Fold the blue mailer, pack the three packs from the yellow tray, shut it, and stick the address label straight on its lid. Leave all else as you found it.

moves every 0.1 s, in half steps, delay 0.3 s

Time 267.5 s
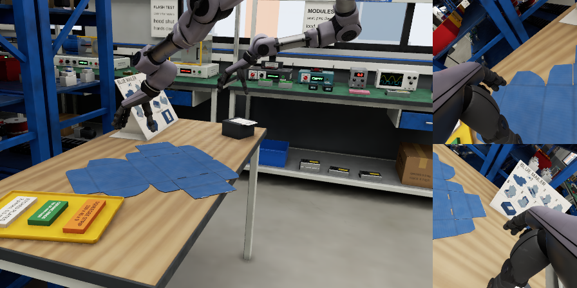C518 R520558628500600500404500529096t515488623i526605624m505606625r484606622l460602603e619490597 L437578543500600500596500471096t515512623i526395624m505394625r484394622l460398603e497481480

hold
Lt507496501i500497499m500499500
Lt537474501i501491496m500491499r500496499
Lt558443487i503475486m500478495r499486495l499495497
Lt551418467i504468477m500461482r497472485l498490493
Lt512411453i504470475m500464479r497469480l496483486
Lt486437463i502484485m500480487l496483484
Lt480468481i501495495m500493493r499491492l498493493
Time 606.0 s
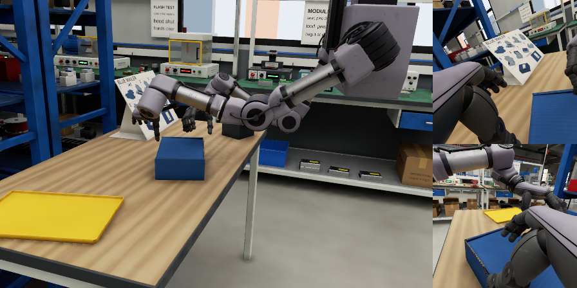C518 R490584572514578439424469443066t515506624i524587625m505587625r486588622l464584610e576581602 L449582561507588547550538422089t510504624i525399625m505399625r484399622l461403606e535555508

hold
hold
R498500499
R494500499
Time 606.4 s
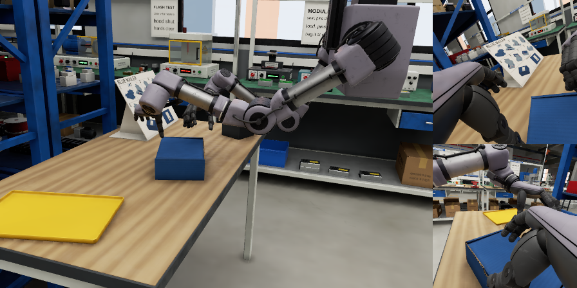C518 R491582573514578439424469443066t515506624i524587625m505587625r486588621l463587609e575580603 L450580560507588548550538422093t515508624i525399625m505399625r484399622l461403606e536556507

R496500500
hold
hold
hold
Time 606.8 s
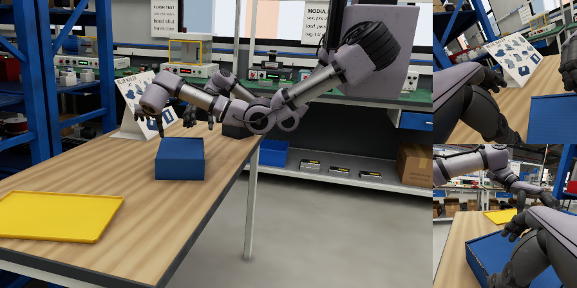C518 R490582573515578439424469443066t515506624i524587625m505587625r486588621l463588609e575580603 L450580560507588548550538422093t515507624i525399625m505399625r484399622l461403606e536556507

B500503497
B500511492
L500502500 B499520485
B499529477
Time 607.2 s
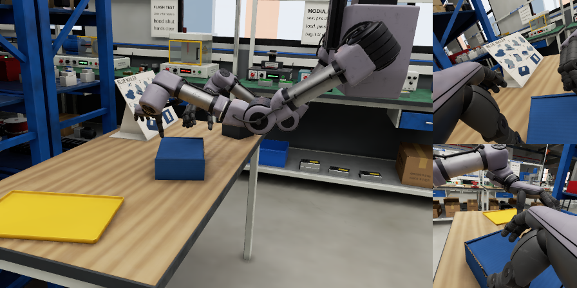C518 R490582573515578439424469443066t515506624i524587625m505587625r486588621l463588609e575580603 L450580560507588548550538422093t515507624i525399625m505399625r484399622l461403606e536556507

B500538470
B501547464
B501553460
B501558455
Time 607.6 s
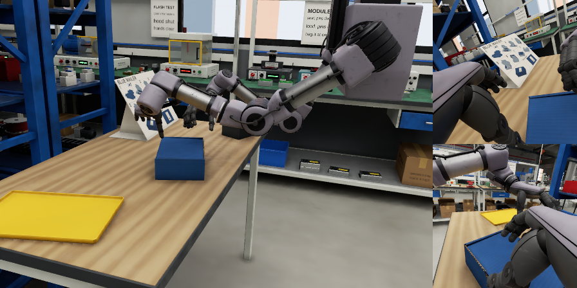C518 R491582571511578438421469447066t515506624i524587625m505587625r486588621l463588609e577580597 L451581560510588547545538420093t515507624i525399625m505399625r484399622l461403606e534556503

B501563450
B501567447
B501568447
B501569446
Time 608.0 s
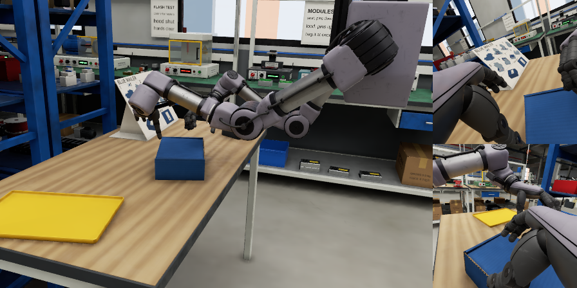C518 R492582563503578437415469458066t515506624i524587625m505587625r486588621l463588609e580580580 L450581557516588545535538414093t515507624i525399625m505399625r484399622l461403606e527556492

B502569446
B502566448
L499498502 B501564450
B500559454
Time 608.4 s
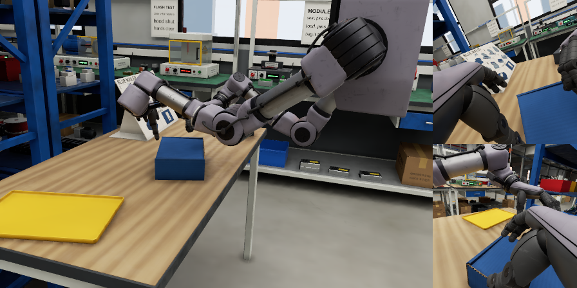C518 R493582554493578437409469472066t515506624i524587625m505587625r486588621l463588609e583580556 L451581555523588542520538410093t515507624i525399625m505399625r484399622l461403606e515556478

B500553459
B501546465
B500539470
B500530476
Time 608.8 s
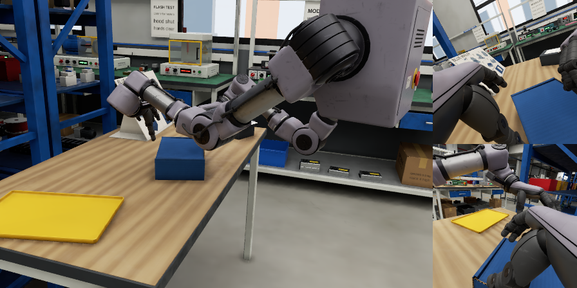C518 R491582545484578439406469486066t515506624i524587625m505587625r486588621l463588609e581580534 L450580552529588538507538408093t515507624i525399625m505399625r484399622l461403606e502556467

B500521483
B500512491
hold
hold
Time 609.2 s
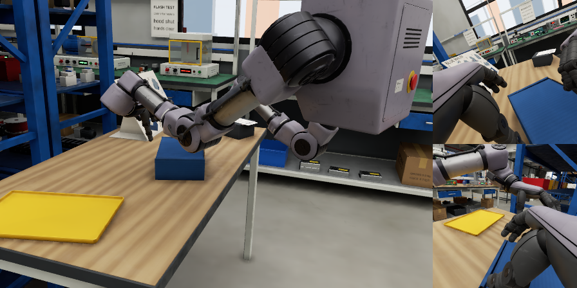C518 R490582540479578441405469494066t515506624i524587625m505587625r486588621l463588609e578580520 L449580551532588536499538408093t515507624i525399625m505399625r484399622l461403606e493556461

hold
hold
hold
R527506544507512504500t500502500i500497500m500499500r500498500l500498500 L474500454496484507500
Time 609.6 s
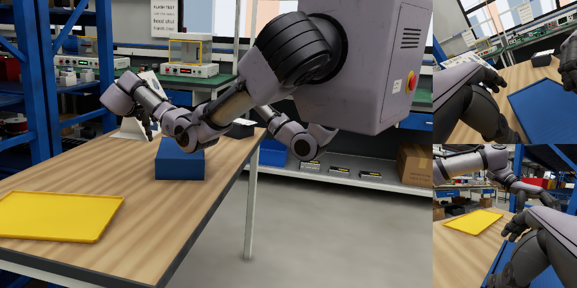C518 R490582540478578441405469494066t515506624i524587625m505587625r486588621l463588609e577580518 L449580551532588536498538408093t515507624i525399625m505399625r484399622l461403606e492556460

R555512590513524506500t500506500i499494500m500495500r500495500l501495500 L449500408492468514500
R572516605515528507500t500509500i499491500m500492500r501492500l502492500 L445502391490462517500
R568516607515528507500t500511500i499489500m500489500r501490500l502491500 L439502390488460516500
R564516610516528508500t500511500i499489500m500489500r501489500l502490500 L436500390488460516500
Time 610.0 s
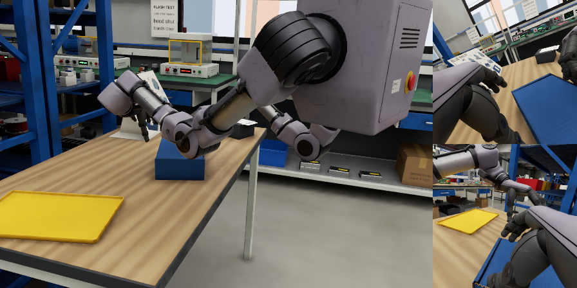C518 R493583547474579445405468499065t515507624i524586625m505587625r486587621l464586610e580580520 L444580544526589536505537407093t515507624i525399625m505399625r484399622l461403606e493559457

R565516608516528508500t500499500i500500501m500499500r501494500l501495500 L436500390487460518500
R566516606515528509500t501511498i500495499m500498499r501494500l501495500 L439500390487460518500
R565516605514530508500t500499500i500499500m500499500r500499500l500499500 L438502391489460519500
R563514604515530507500t500503500i500495500m500496500r500497500l501497500 L436502393489460519500
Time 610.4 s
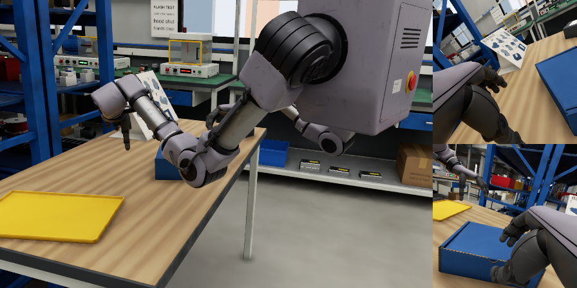C518 R507586571460583462409462514040t515519624i523573625m505575625r487575622l466575610e603579533 L431580521505594534528531409093t515507624i525399625m505399625r484399622l461403606e496571444

R563516604516528508500t499501501m500496501 L436500393488460516500
R563516604516528508500t500502500i500499500m500500501 L436500393488460516500
R561516603515528507500t501519496i499490498m500495499 L436500393489460519500
R563516604515528507500t500501500i500499500m500498500 L436502393487460518500
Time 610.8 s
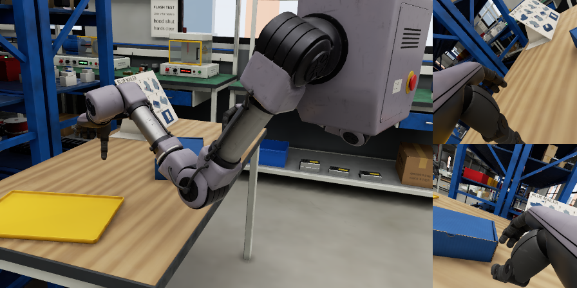C518 R521589594448584481416455529037t515521624i523572625m505573625r487572622l467572610e622572541 L417581497483596524550529418093t515507624i525399625m505399625r484399622l461403606e497578430

R563516604516528508500t500506499i500496499m500497499 L441502401487464518500
R561516603516528508500t500492502i500505501m500500501 L462500439493478512500
R561516603516528508500t500495501
R560516605515528507500
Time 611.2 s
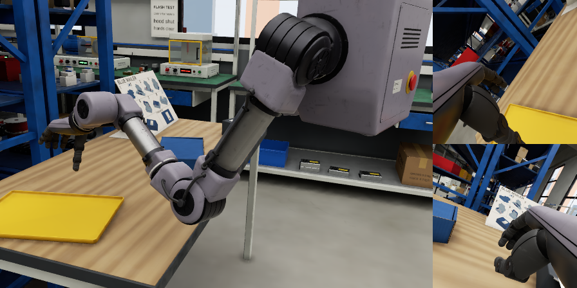C518 R535592618442582502425446540023t515530623i522566625m505570625r487570622l467571610e632564546 L403581474467594509568530433093t515507624i525399625m505399625r484399622l461403606e495580417

R555514597513526506500 L500500500
R549514584513524506500
R539512563511520505500
R522508537
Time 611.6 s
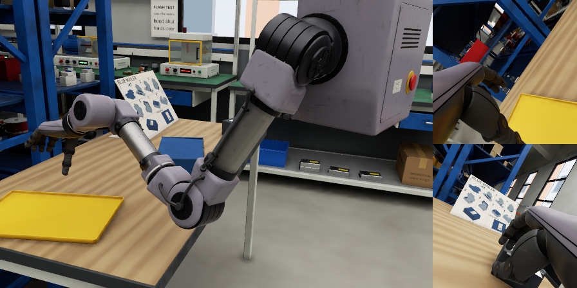C518 R548595641440577522438438547030t515524624i523570625m505570626r487570622l467571610e633560551 L400581469464593505571531437093t515507624i525399625m505399625r484399622l461403606e494580412

hold
hold
hold
R482504510500502500500
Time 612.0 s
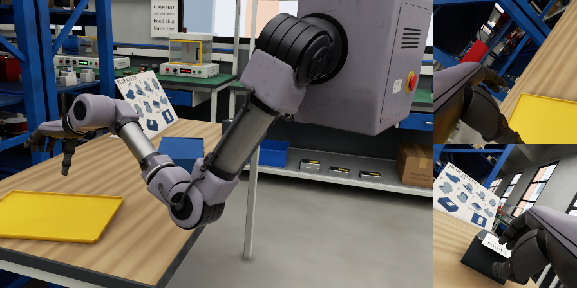C518 R555597653441573534445433550031t515524624i523570625m505570626r487570622l467571610e629557555 L399581469463593504571531437093t515507624i525399625m505399625r484399622l461403606e494580412

R466508521
R460506523
R471504520
R481504519501502498500
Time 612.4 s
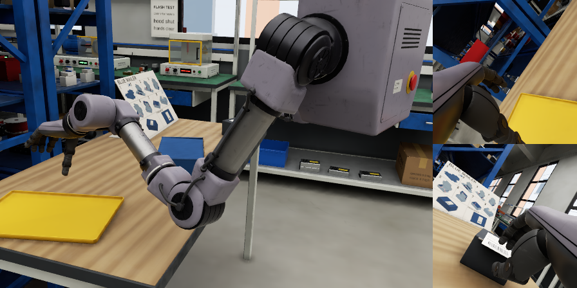C518 R552598654441574534445433550031t515524624i523570625m505570626r487570622l467571610e626557555 L400581468463593504571531437093t515507624i525399625m505399625r484399622l461403606e494580412

R483502516
R488500509
hold
hold
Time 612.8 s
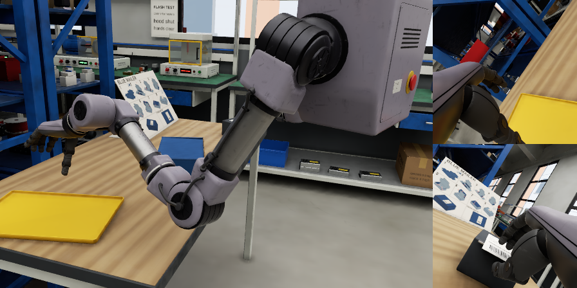C518 R546599659442574534445433550031t515524624i523570625m505570626r487570622l467571610e615556558 L400581469463593504571531437093t515507624i525399625m505399625r484399622l461403606e494580412

hold
hold
hold
R501500503
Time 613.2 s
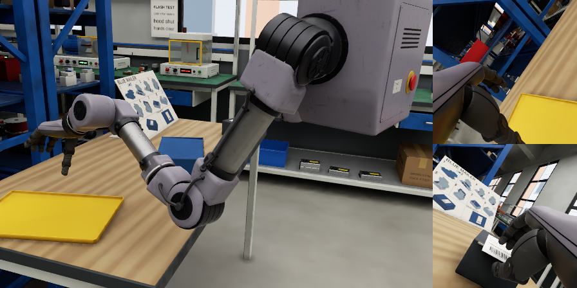C518 R545599659442574535445433550031t515524624i523570625m505570626r487570622l467571610e612555559 L399581468463593504571531437093t515507624i525399625m505399625r484399622l461403606e494580412

hold
hold
R498498499
hold
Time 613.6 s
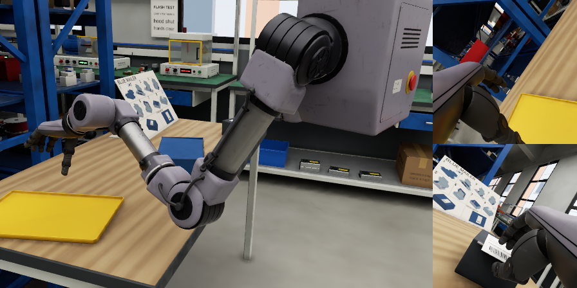C518 R545599660442574535445433550031t515524624i523570625m505570626r487570622l467571610e612555559 L399581468463593504571531437093t515507624i525399625m505399625r484399622l461403606e494580412

hold
Rt500503500i500496500m500495500r500497500l501497500
Rt500505500i500495500m500494500r500495500l501495500
Ri499495500m500494499l501495500
Rt500504500i499495500m500494499r500495500l501495500
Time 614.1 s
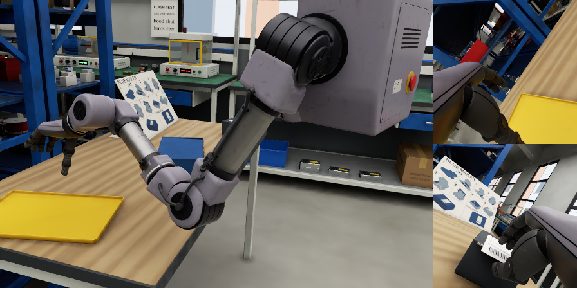C518 R545599660442574535445433550031t515524624i523570625m505570626r487570622l467571610e612555559 L399581468463593504571531437093t515507624i525399625m505399625r484399622l461403606e494580412

Rt500504500i499495500m500494500r500495500l501494500
Rt500504500i499494500r500495500l501494500
Rt500504500i499494500m500495500r500495500l501494500
Rt500504500i499494500m500494500r500495500l501494500
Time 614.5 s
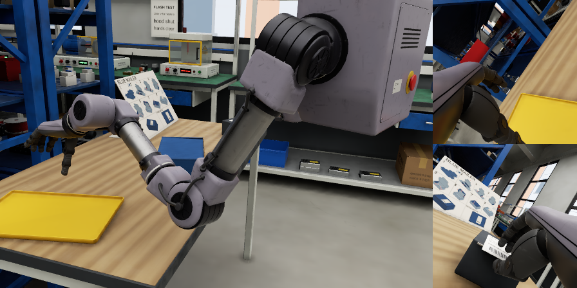C518 R545599660442574535445433550020t515529624i522564626m505563625r488565622l468565610e612555559 L399581468463593504571531437093t515507624i525399625m505399625r484399622l461403606e494580412

Rt500504500i499494500m500494500r500495500l501494500
Rt500504500i499494500m500495500r500495500l501494500
Rt500503499i500498499m500499499r501494500l501495500
Rt500507498i500498498m500498498r501493500
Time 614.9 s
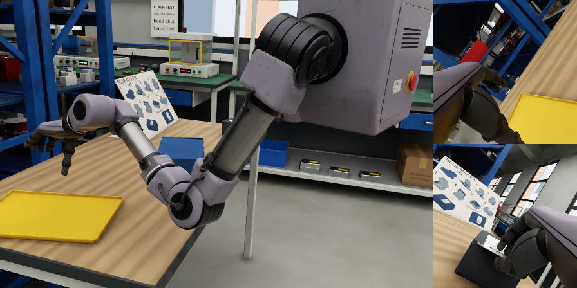C518 R545599660442574535445433550008t515534624i521557626m505556625r488559622l470558610e612555559 L399581468463593504571531437093t515507624i525399625m505399625r484399622l461403606e494580412

Rt501507497i500498498
Rr500498499
Ri500499500r500497499
Rt500506499l500499500
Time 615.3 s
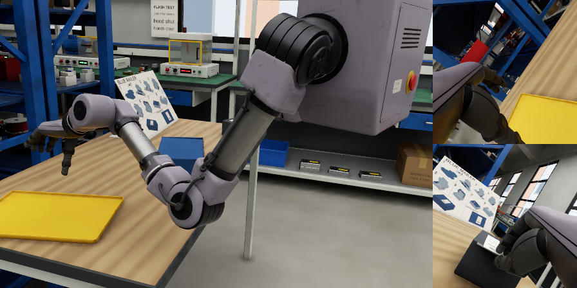C518 R545598660442574535445433550005t515534625i521553625m505555626r489553622l471552610e612555559 L399581468463593504571531437093t515507624i525399625m505399625r484399622l461403606e494580412

Rt500507498i500498499m500497499 L500500500
R500496500t500508498
R496482502t501510497i500497499m500496499r500496498
R493470507497500501500i500496499
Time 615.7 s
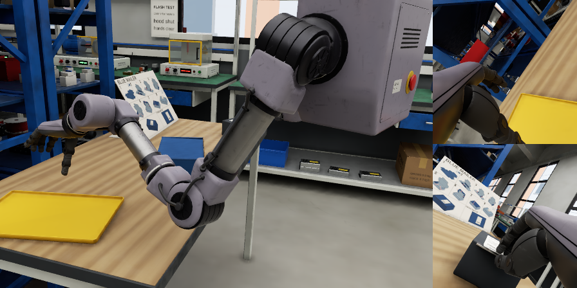C518 R545598660442573535445433550002t515536624i521552624m505554625r489552622l471551610e612555559 L399581469463593504571531437093t515507624i525399625m505399625r484399622l461403606e494580412

R488464512
R484460514i500495498
R483460516m500498499
R482460515i500494498m500497499l500499500
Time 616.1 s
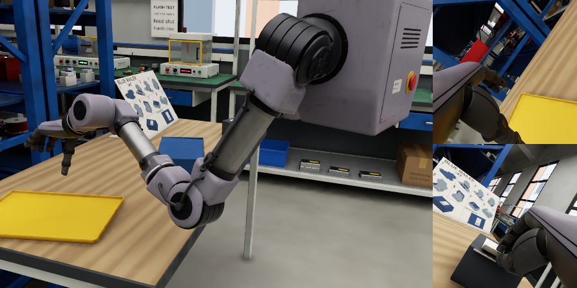C518 R544595660442574534445433550000t515540623i521551624m505552625r489550621l471550610e613555560 L399581469463593504571531437093t515507624i525399625m505399625r484399622l461403606e494580412

R481462516
R480460518
R479456520
R482446517
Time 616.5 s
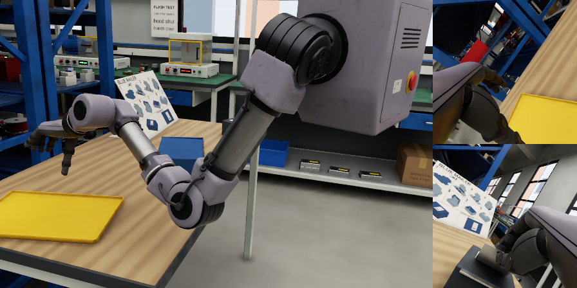C518 R541586664442574534445433551000t515540623i521551624m505552625r489549621l471550610e610553561 L399581469463593504571531437093t515507624i525399625m505399625r484399622l461403606e494580412

R488434512
R493444507
R498472503
hold
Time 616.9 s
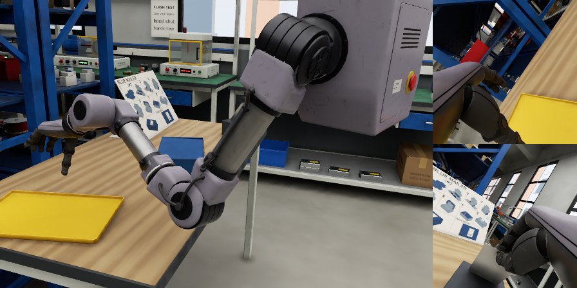C518 R537577667442574534445433551000t515540623i521551625m505551625r489549621l471549610e605549564 L399581469463593504571531437093t515507624i525399625m505399625r484399622l461403606e494580412

hold
hold
hold
R472502454500490500500
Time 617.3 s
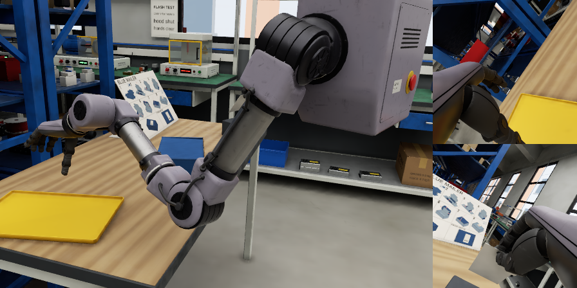C518 R536569668442574534445433551000t515540623i521551625m505551625r489549621l471549610e605548565 L399581469463593504571531437093t515507624i525399625m505399625r484399622l461403606e494580412

R443504409500480500500
R432510388500476500500
R431508390500476500500
R430504392500476500500
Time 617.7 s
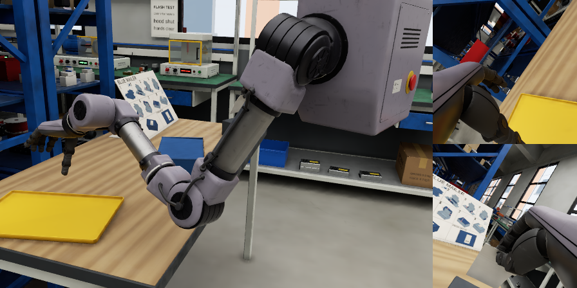C518 R534569665441574533444433549000t515540623i521551625m505552625r489549621l471549610e606550563 L399581469463593505571531437093t515507624i525399625m505399625r484399622l461403606e494580412

R430504392499476502500
R431504390499476502500
R431504390500474500500
R431504390500474500500
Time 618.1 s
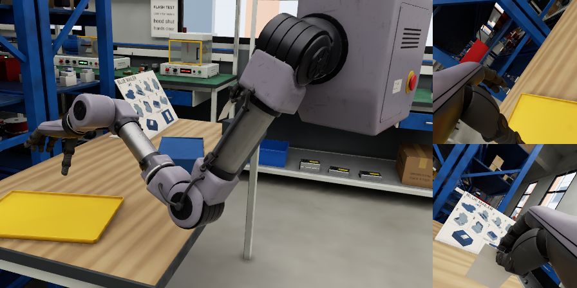C518 R519570641437574522436433538000t515540623i521551625m505551625r489549621l471549610e609561555 L399581469463593504571531437093t515507624i525399625m505399625r484399622l461403606e494580412

R432506393499476502500
R430506392499476502500
R432504393500476500500
R432504393500476500500
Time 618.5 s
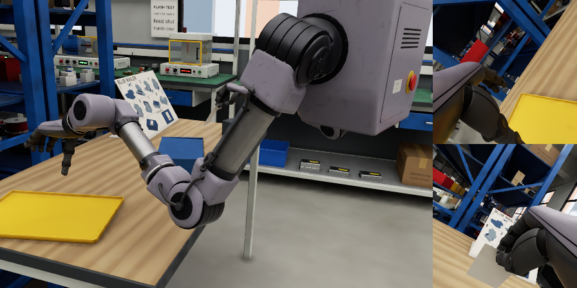C518 R504571617433574511430433526000t515540623i521551624m505551625r489549621l471549610e604570546 L399581469463593504571531437093t515507624i525399625m505399625r484399622l461403606e494580412

R432504393500476500500
R432504393500476500500
R434504396500478500500
R444502412500480500500
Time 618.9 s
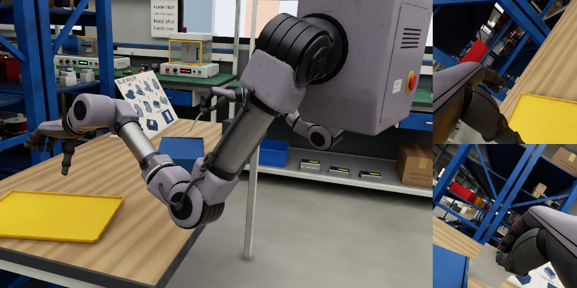C518 R489572593432574499427433514000t515540623i521551625m505551625r489549621l471549610e593576535 L399581469463593504571531437093t515507624i525399625m505399625r484399622l461403606e494580412

R458502434500484500500i499494497r500501500
R478502463
R493500489
R500500500
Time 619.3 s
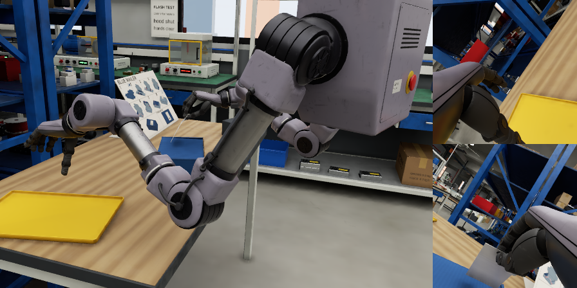C518 R475573571433574489426433502000t515540623i521551625m505551625r489549621l471549610e579579523 L399581468463593504571531437093t515507624i525399625m505399625r484399622l461403606e494580412

hold
R500502500
R502514501498500499500
R502526504
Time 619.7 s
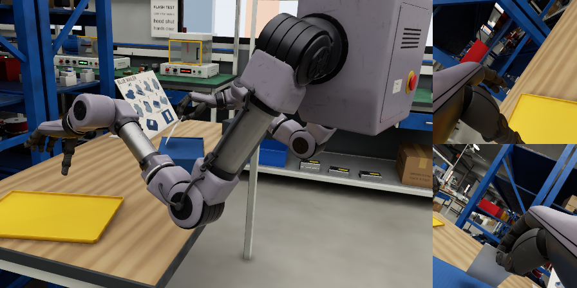C518 R472574566434574486426433499000t515539623i521550624m505552625r489550621l471549610e576579520 L399581469463593504571531437093t515507624i525399625m505399625r484399622l461403606e494580412

R508528502
R513526501
R519528500t501506499
R522530499m500497498
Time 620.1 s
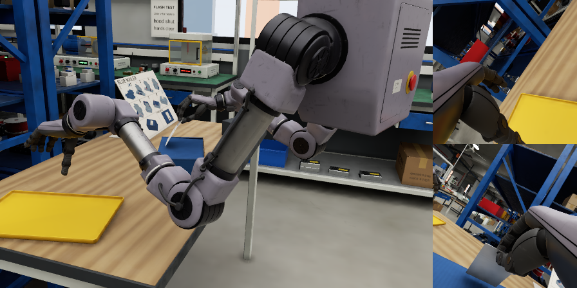C518 R473576566434574486425433500000t515539623i521550624m505552625r489550621l471549610e577579520 L399581469463593504571531437093t515507624i525399625m505399625r484399622l461403606e494580412

R523530500
R523534500t501507498l500499500
R521534501i499494498
R519536500
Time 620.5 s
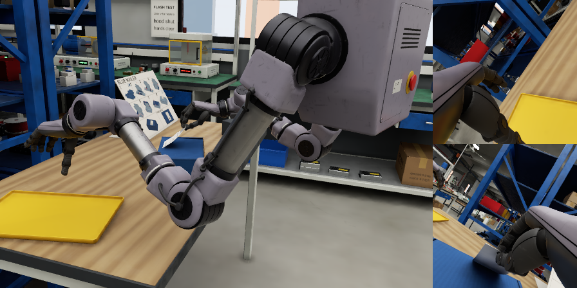C518 R476582566434574486425433500000t515539624i521550624m505551625r489550621l471549610e581581520 L399581469463593505571531437093t515507624i525399625m505399625r484399622l461403606e494580412

R514532499
R513530498
R507518500
R503506499
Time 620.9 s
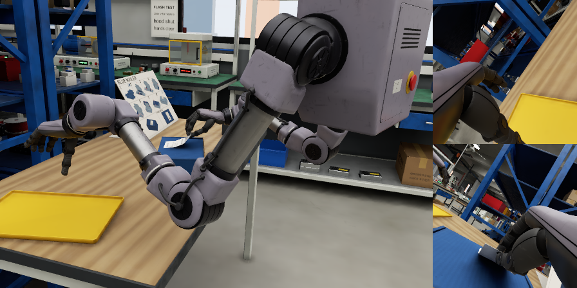C518 R481589567434574486426433500000t515539624i521550624m505551625r489550621l472548610e587583520 L399581469463593505571531437093t515507624i525399625m505399625r484399622l461403606e494580412

hold
hold
hold
hold
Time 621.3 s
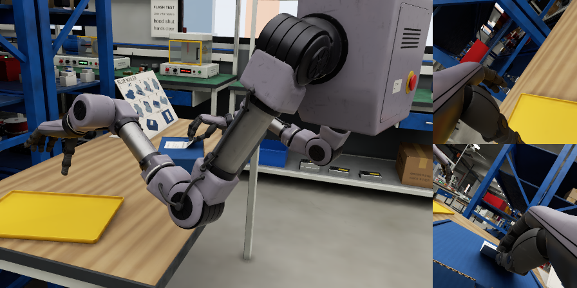C518 R482594566434574486426433500000t515539624i521550624m505551625r489550621l472548610e589583519 L399581469463593504571531437093t515507624i525399625m505399625r484399622l461403606e494580412

hold
R501500498
hold
hold
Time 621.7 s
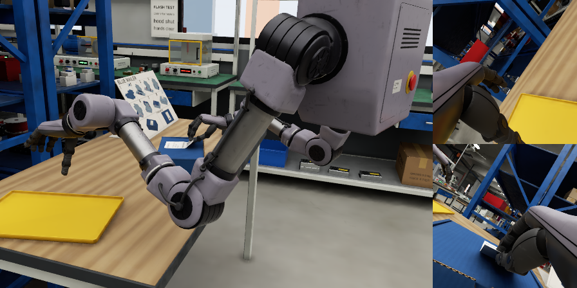C518 R483594566434574486426433500000t515539624i521550624m505551625r489550621l472548610e589583519 L399581469463593504571531437093t515507624i525399625m505399625r484399622l461403606e494580412

hold
R494500501500502488500t501504499i500497499m500499500
R489500503502502473500t499500500i500499500m500499500
R487496502505502468500t500499500i500501500m500501500r500501500l500501500
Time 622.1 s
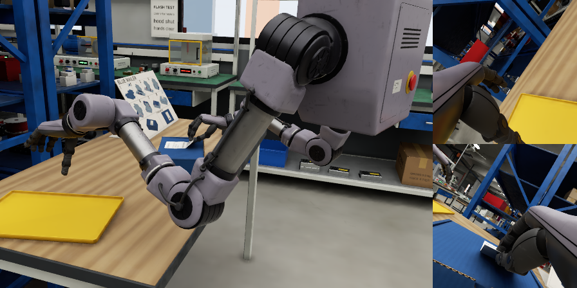C518 R483594566434574486426433500000t515539624i521550624m505551625r489550621l472548610e589583519 L399581469463593504571531437093t515507624i525399625m505399625r484399622l461403606e494580412

R489498503505502468500i500501500
R490500501505500468500t500499500i500502500m500502500r500501500l500502500
R490502501506500466500t500498500i500502500m500502500r500502500
R488502500506500466500t499494500i501505500m500506500r500505500l499505500
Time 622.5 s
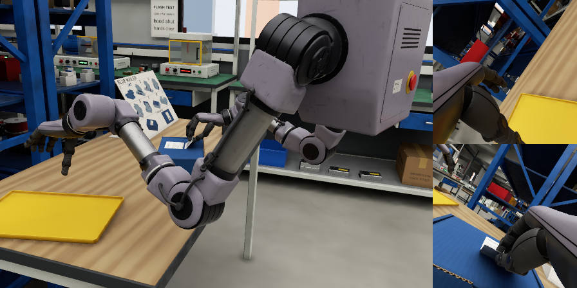C518 R481594567445583488417445500000t515538624i521550625m505551625r489551621l472548610e583582518 L399581469463593504571531437093t515507624i525399625m505399625r484399622l461403606e494580412

R487504499505500468500t499489500i501511500m500510500r499512500l498510500
R487506499505498468500t499484500i501514501m500513501l496520501
R489506498506498466500t500482500i501515501m500513501r499513501l497514500
R489506498508498467500t500481499i501513501m500513501r499512501l497514500
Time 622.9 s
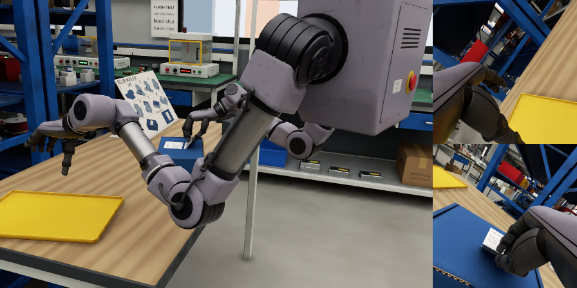C518 R480594567467594491406466498003t516536624i521553624m505554625r489553621l471551610e571578517 L399581469463593504571531437093t515507624i525399625m505399625r484399622l461403606e494580412

R489508498508498467500t500481498i501512500m500512500r499512501l498509499
R491510499508498467500t500481498i501511500m500512500r499513500l497513500
R493510500506498471500t500482498i501511500m500511500r499513500l498510500
R496506500504498482500t500484498i501511500m500512500r499513500l498510500
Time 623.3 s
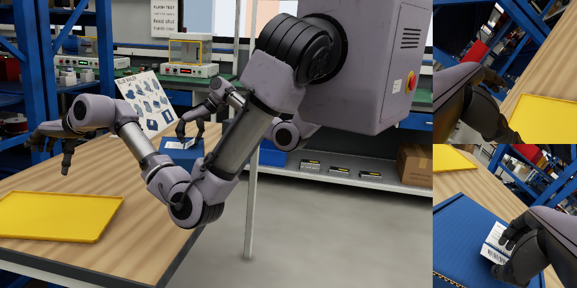C518 R479596567490599495401490496038t515517624i523570626m505570626r487568622l467569610e560572516 L399581469463593504571531437093t515507624i525399625m505399625r484399622l461403606e494580412

Rt500493501i502517500m500517500r499512500l498508499
Rt500501502i502522499m500520499r499511500l498509498
R499512497500500500500t500505502i502523498m500519499r499508500l498507498
Rt500504501i502520497m500514499l499506498
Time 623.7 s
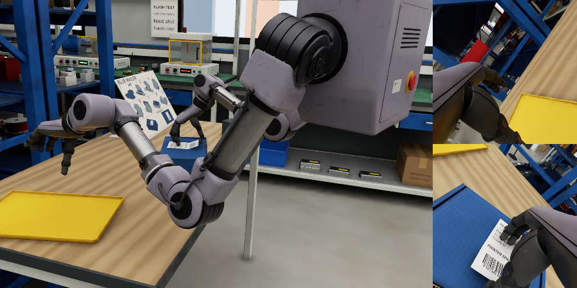C518 R478597567509600499401509495070t515495622i523580625m505581625r486584622l464583610e551565516 L399581469463593504571531437093t515507624i525399625m505399625r484399622l461403606e494580412

R500512496500500500500t500502501i501513497m500509500
Ri500499501
R500510496498500499500i499491502m500508501
R500510496i499490502m500507501
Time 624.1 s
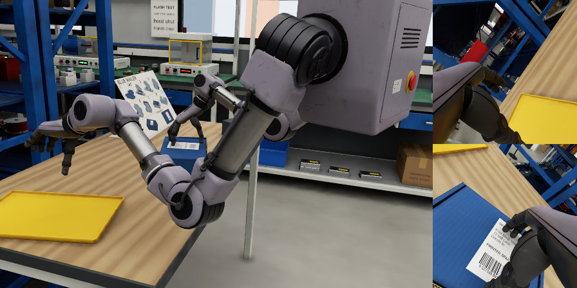C518 R478597568508600500401508495088t515497624i526603624m505598624r485596622l462593608e551565516 L399581469463593505571531437093t515507624i525399625m505399625r484399622l461403606e494580412

R500510496498500499500m500506502
hold
R500510496498500499500
Rm500505501
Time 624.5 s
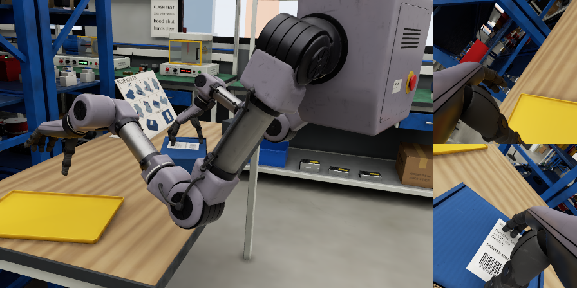C518 R478597567507600501400507495086t515498625i525598625m505599624r485596622l462594607e552566515 L399581469463593505571531437093t515507624i525399625m505399625r484399622l461403606e494580412

hold
hold
R499498494497500505500m500505501
R493488493497502512500m500504501
